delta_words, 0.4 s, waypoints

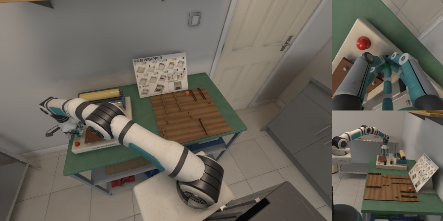R -541 745 435, 0 100 0, -2 0 100, 12, tips 0 -15 146, 13 -6 146, 8 11 146, -8 11 146, -14 -5 146. Base. Camera 819, 0 77 64, 100 0 0

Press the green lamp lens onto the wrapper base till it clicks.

R right 1 down 12 near 1 tipaway 0 close 12t500514492i480506487m488483487r512483487l519506487 B500500500
